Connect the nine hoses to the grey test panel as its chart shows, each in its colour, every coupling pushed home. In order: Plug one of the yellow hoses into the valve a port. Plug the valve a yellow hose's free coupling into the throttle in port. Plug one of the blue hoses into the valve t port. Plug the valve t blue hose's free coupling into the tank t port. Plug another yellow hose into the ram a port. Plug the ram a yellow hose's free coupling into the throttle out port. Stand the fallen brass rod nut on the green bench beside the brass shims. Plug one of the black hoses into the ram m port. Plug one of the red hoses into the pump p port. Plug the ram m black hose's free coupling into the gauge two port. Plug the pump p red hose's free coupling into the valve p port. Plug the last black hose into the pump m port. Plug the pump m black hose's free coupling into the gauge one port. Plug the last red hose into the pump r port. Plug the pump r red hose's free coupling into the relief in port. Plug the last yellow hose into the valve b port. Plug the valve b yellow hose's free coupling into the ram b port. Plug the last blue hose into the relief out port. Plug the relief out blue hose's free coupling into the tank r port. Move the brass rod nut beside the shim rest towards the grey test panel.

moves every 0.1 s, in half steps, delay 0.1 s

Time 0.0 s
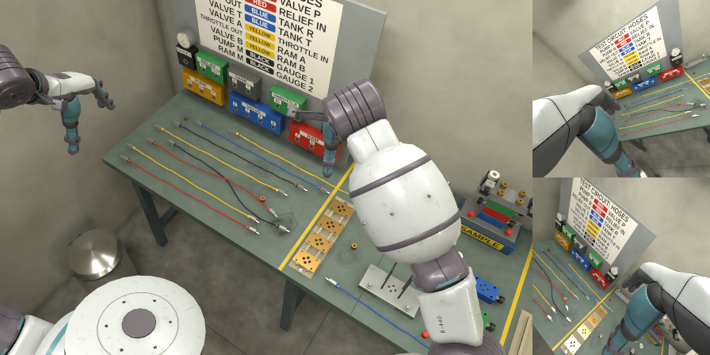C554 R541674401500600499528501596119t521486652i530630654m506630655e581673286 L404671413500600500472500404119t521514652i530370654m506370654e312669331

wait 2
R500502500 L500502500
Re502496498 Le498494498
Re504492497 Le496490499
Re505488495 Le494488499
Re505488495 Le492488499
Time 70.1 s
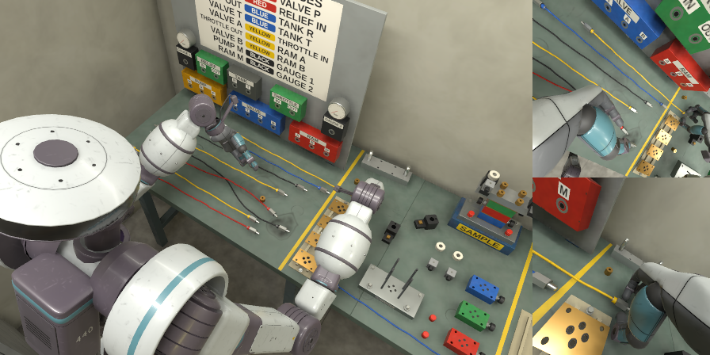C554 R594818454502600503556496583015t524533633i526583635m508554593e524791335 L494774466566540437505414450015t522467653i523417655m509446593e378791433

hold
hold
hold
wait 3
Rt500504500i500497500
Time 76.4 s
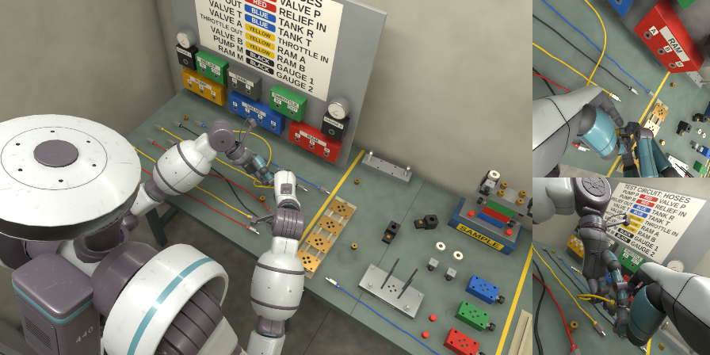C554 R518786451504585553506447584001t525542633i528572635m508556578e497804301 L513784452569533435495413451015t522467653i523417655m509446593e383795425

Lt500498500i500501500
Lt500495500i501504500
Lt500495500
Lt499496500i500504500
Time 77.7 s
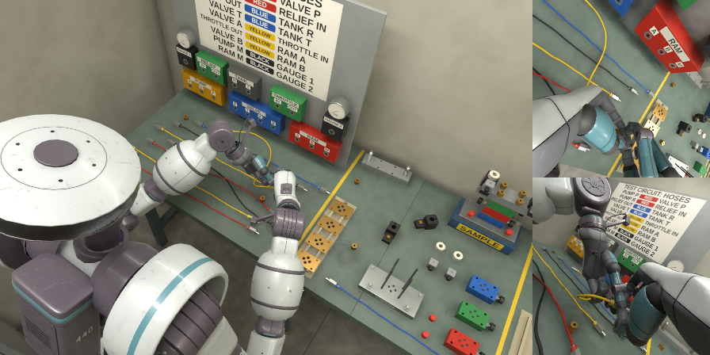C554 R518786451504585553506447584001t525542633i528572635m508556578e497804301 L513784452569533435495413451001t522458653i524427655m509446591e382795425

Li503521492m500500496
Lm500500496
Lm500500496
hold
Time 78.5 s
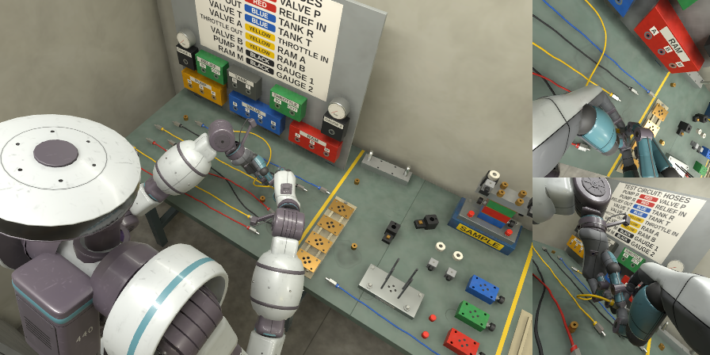C554 R518786451504585553506447584001t525542633i528572635m508556578e497805301 L513784452569533436495413451000t521457653i524427655m509446582e382795425

Rt500499500i500501500
Rt500499500i500501500 Lm500498498
Rt500497500i500503500
Rt500492500i499509500m500499504
R504500499t499490502i498511500m500500507
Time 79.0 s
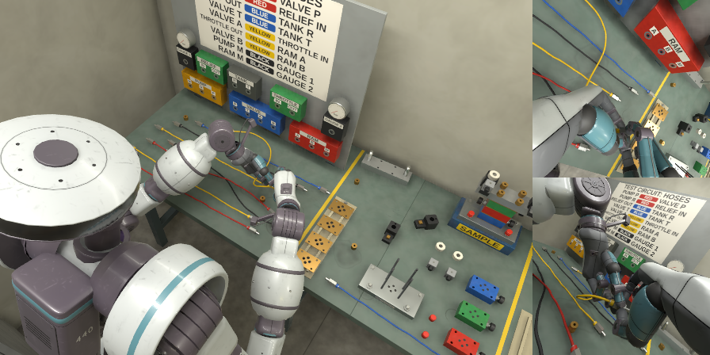C554 R518786451504585553506447585006t525539633i528575635m508556578e497804301 L513784452569533436495413451001t521457652i524427655m509444578e382795425

R519494495t499493500i498509500m500501508
R541484487m500500508
R558466481t500500499m500499506
R566452471m500499505
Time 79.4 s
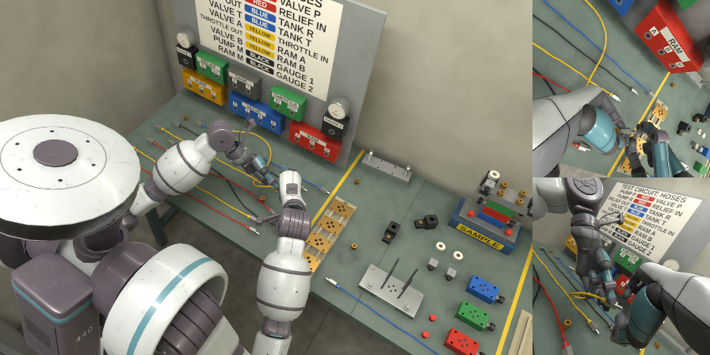C554 R524784449504585553506447584019t524531633i525585635m508555589e501803300 L513784452569533436495413451001t521457653i524427655m509444578e382795425

R562444458498508500500e541484489
R552450447496516503500m500500502e510494488 L498500500
R525478443494526503500 L490500512500494500500
R503504443492534501500 L482500527502486502500
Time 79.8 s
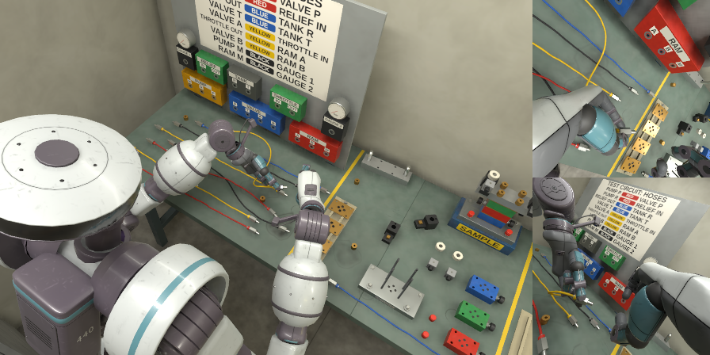C554 R536773440507586551513448585018t524531633i525586635m508555592e509800297 L513784452569533436496413451001t521457653i524427655m509444578e382795425

R491520443490538502500 L472504541503476504500
R491522443492538501500 L466502552501468504500
R491524443492536501500e411518486 L463504559501466504500
R491522447490534502500e442508477 L465502560503464504500
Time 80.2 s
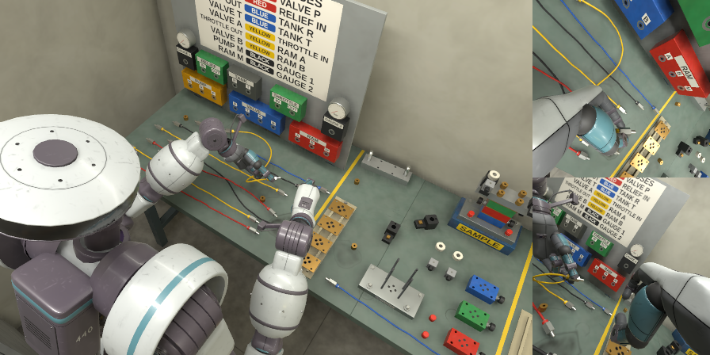C554 R536776429516588544533453582018t524531633i525586635m508555593e492805294 L508785461578535448505413450001t521457653i524427655m509444578e378796424

R491516459492528501500e461504482 L465502560503464504500
R494514473494520501500 L465504558501464504500
R498510486496510501500 L465506560501464504500
L465504560503464504500
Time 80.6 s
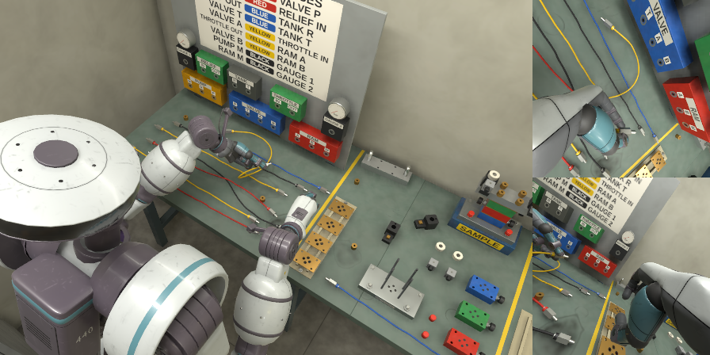C554 R535780419523591536550458575018t524531633i525586635m508555593e482806290 L499786476589537473522414453001t521457653i524427655m509444578e374797421

R500500500 L465506560503464506500
L467506558501464506500e497502496
L467504558501464504500e500500498
L467504560503462504500e504500497
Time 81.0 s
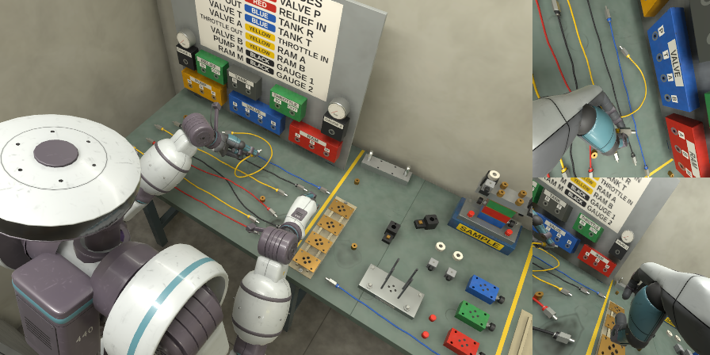C554 R535780419523591535550458575018t524531633i525586635m508555593e481806290 L492787490591541497536416460001t521457653i524427655m509444578e373798420

L469504562503464506500
L476506565503466506500
L491508570501470504500
L506512574500476502500
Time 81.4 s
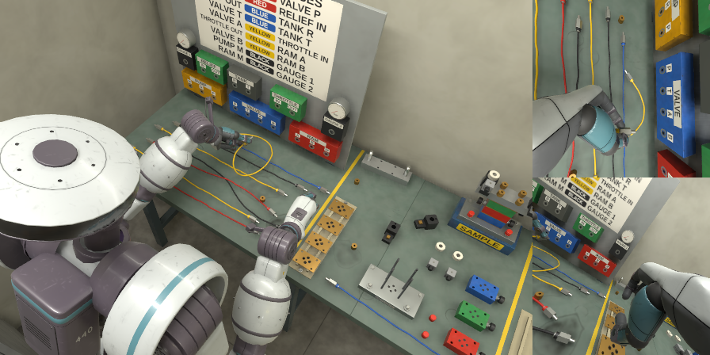C554 R535780419524591535550458575018t524531633i525586635m508555593e481806290 L485788503588543519547417468001t521457653i524427655m509444578e374798420

L520514572502484502500e537486528
L528514560502490502500e533484531
L528510548
L524508535
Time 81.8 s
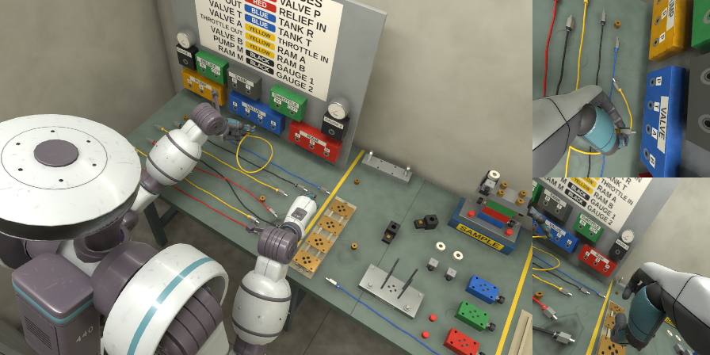C554 R535780419524591535550458575018t524531633i525586635m508555593e481807290 L488791518585544530551418474001t521457653i524427655m509444578e382795425

L515506520t504479493
hold
hold
hold
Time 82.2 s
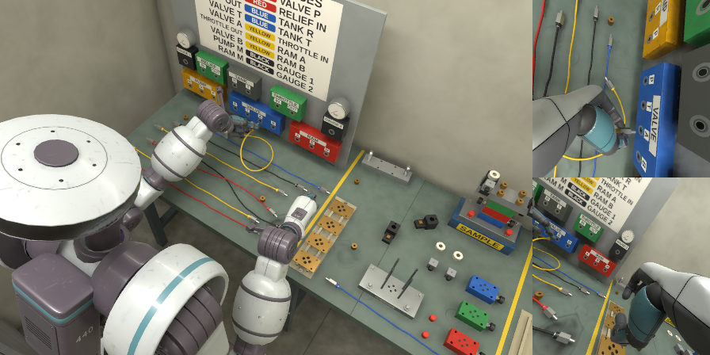C554 R535780419524591535550458575018t524531633i525586635m508555593e481806291 L491792523585544531552418474001t522457653i524427654m509444578e385794428

hold
L503498504498500502500
L504498510496500503500
L506498511494500503500
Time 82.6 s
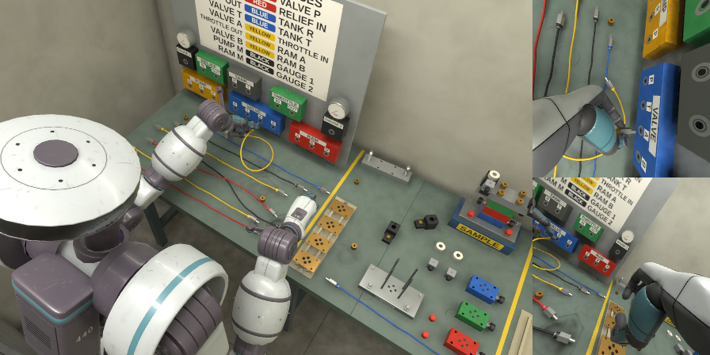C554 R535780419524591535550458575018t524531633i525586635m508555593e481807290 L492791524584545530552419475001t522457653i524427654m509444578e386793428

L504500512494500503500
L506498511496500503500
L506498509
L505500507
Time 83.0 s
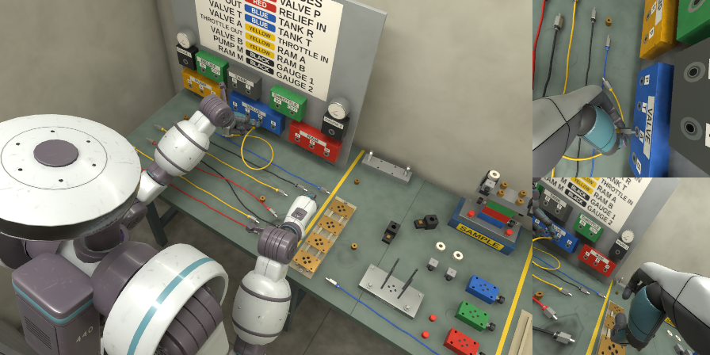C554 R535780419524591535550458575018t524531633i525586635m508555593e481806290 L492791526583547529554419478001t522457653i524427654m509444578e389791431

L505500507
L508498509
L508498509
L506498509
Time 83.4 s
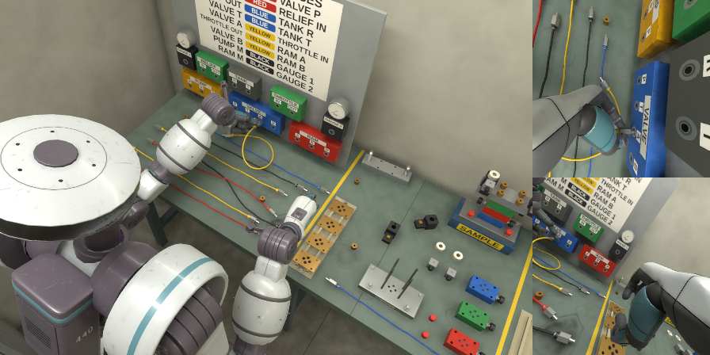C554 R535780419524591535550458575018t524531633i525586635m508555593e481807290 L494791528583547529554419478001t522457653i524427655m509444578e390791432

L508500509
L508500509
hold
L500500500500500500500
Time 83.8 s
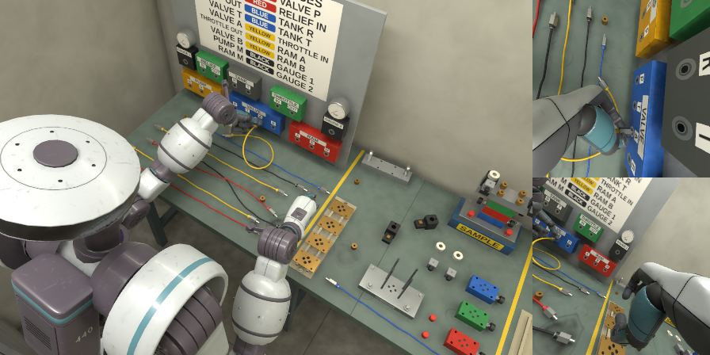C554 R535780419524591535550458575018t524531633i525586635m508555593e481807290 L494792529583548529554419478001t521457653i524427655m509444578e391790433

hold
hold
hold
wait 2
Lt505474490i505526489m500500501
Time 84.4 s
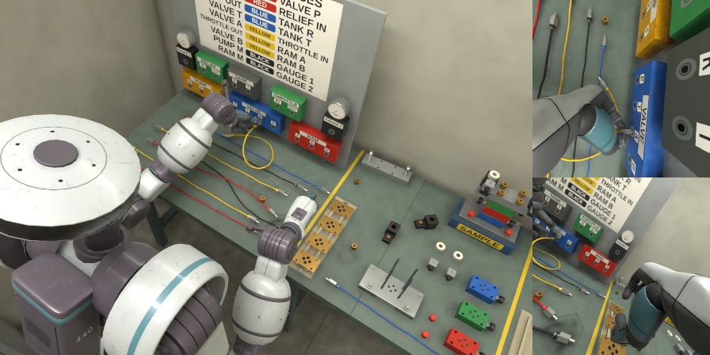C554 R535780419524591535550458575018t524531633i525586635m508555593e481806290 L494791529583548529554419478001t522457653i524427655m509444578e391790433

Lt507459481i508540479
Lt507455476i508545473
L503496504t507455476i506547472
L507498505t509455476
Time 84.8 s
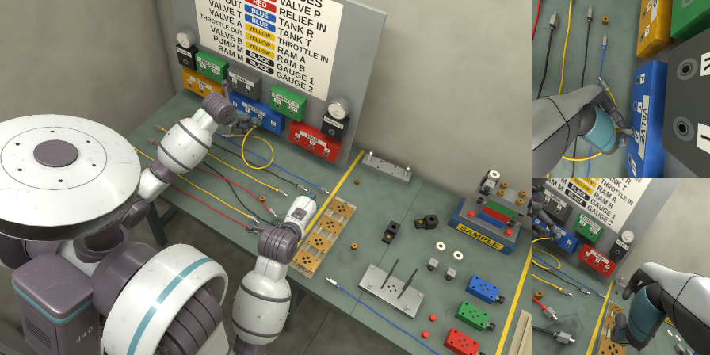C554 R535780419524591535550458575018t524531633i525586635m508555593e481807290 L494792529583548529554419478000t521455652i526427655m509444579e391790433

L509498509i510547472m500500499
L514496512
L517496516
L519498517t508456476i510547473
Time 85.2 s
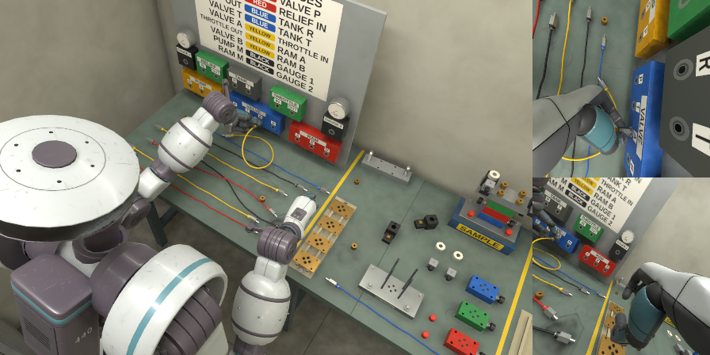C554 R534780418524591535550458575018t524531633i525586635m508555593e481807290 L495791529583548529554419478000t519454652i524425655m509444579e392790434

L521498519
L519498515
hold
hold
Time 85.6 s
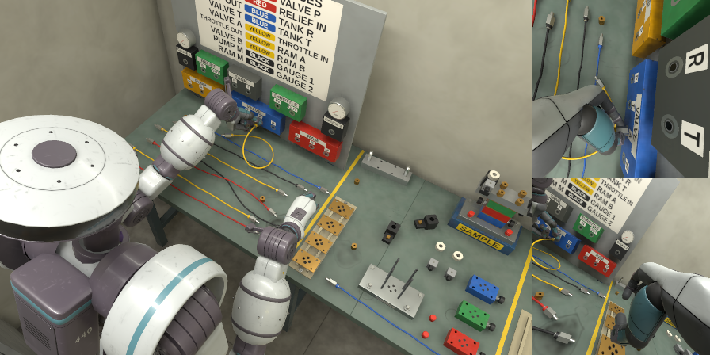C554 R534780418524591535550458575018t524531633i525586635m508555593e481806291 L496791531583548529555419479000t515451650i524423655m509444578e394788435

L509500505
L506500499
L503500495
L501500494
L501500494
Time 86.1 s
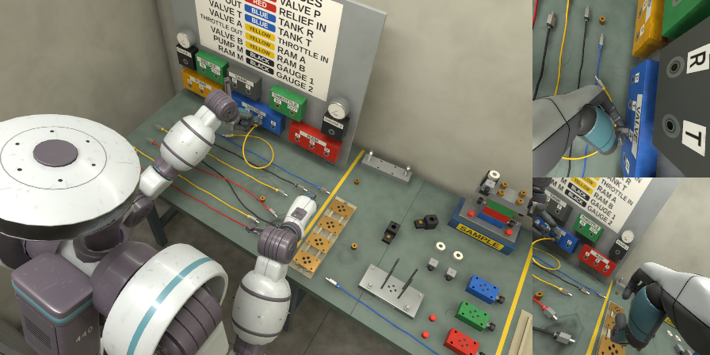C554 R535780419524591535550458575018t524531633i525586635m508555593e481806291 L496791531583548529555419479000t516451650i524423655m509444578e394789434

hold
hold
L500498498500500500500
hold
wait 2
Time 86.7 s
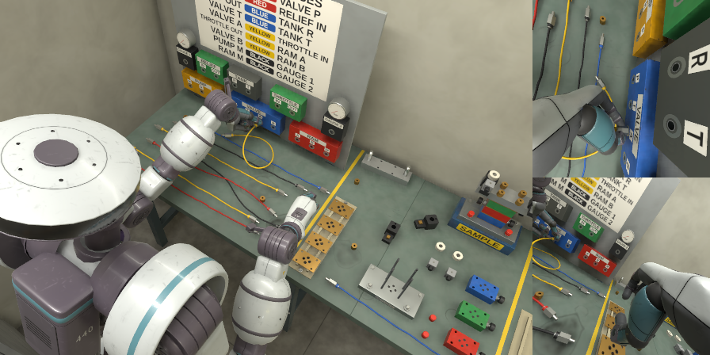C554 R535780419524591535550458575018t524531633i525586635m508555593e481806290 L496791531583548529554419479000t517451650i524424655m509444578e394789434

L500500500500500500500
hold
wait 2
L499500496502502500500t507469486i506537483
L501500494t502491497i501511497
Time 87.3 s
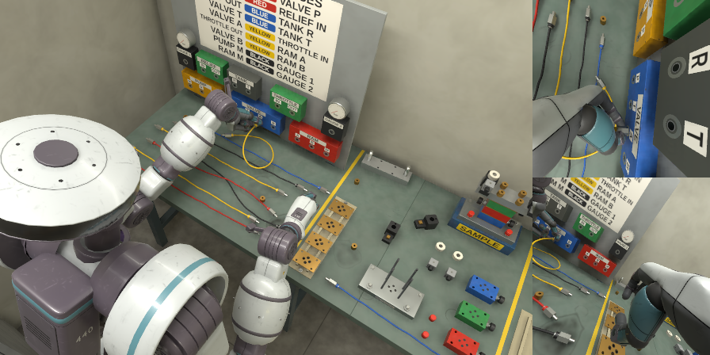C554 R535780419524591535550458575018t524531633i525586635m508555593e481806290 L496791531583548529555419479000t517451650i524424655m509444578e394789434

Lt499500500i500499500
Lt500500499
Lt500500499i500499500
L497498496t500500499
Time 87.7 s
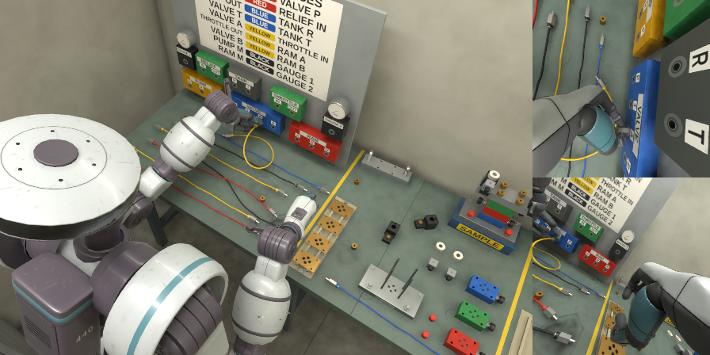C554 R535780419524591535550458575018t524531633i525586635m508555593e481806290 L496791530583548529554419478001t517453651i524421656m509444578e393789434

L481488493t500503500i500498499
L459478484500502498500t502511502i499495499m500501505
L438470467500512498500t503512502i498494499m500501507
L426472453499524496500t503509502m500500507e419514491
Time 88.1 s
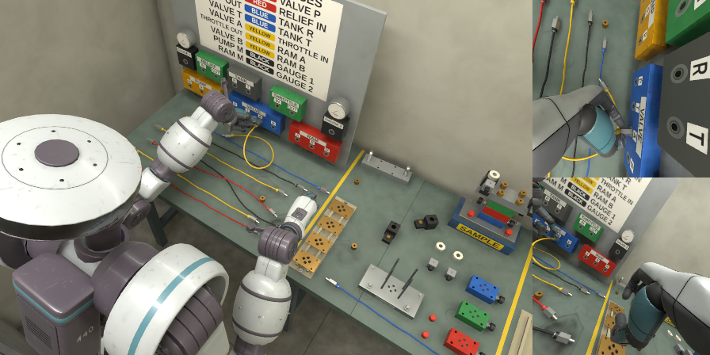C554 R535780419523591535550458575018t524531633i525586635m508555593e481806290 L492788528583547529554419478006t517457651i524418655m509444579e390790433

L422472446499534496500t502505501i499500500m500500507e407510491
L424476441499538494500i500503500m500500503e407506489
L426476441499540494500m500500503
L430480442497538496500t501501500m500500503
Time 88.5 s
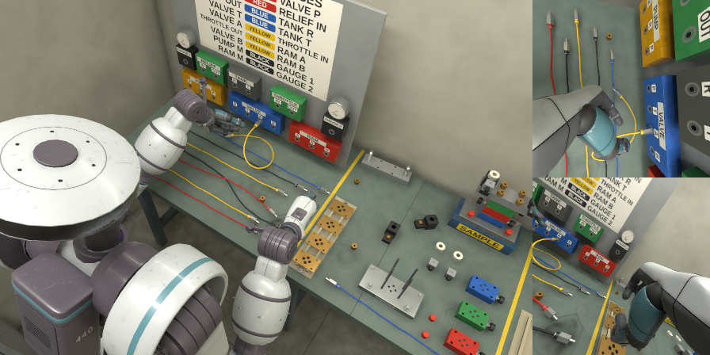C554 R535780419523591535550458575018t524531633i525586635m508555593e481806290 L476782516589545511546417467016t520467653i523415655m509445588e372793430

L446480454497530496500
L463488470499522496500m500500502
L481496485500512498500m500500502
hold
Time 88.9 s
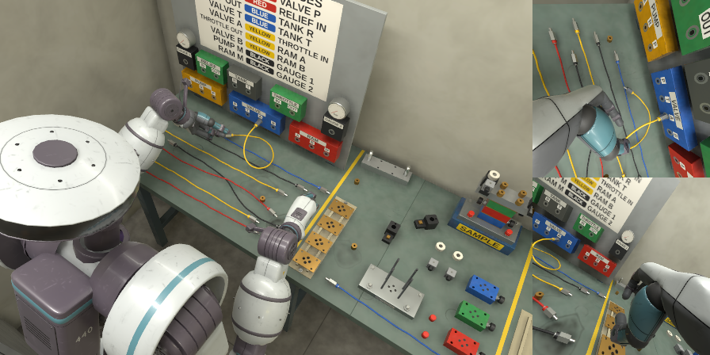C554 R535780419523591535550458575018t524531633i525586635m508555593e481806290 L465779506590543493537416460016t521467653i523417655m509445591e359793427

hold
hold
hold
Lt500505502i499493502
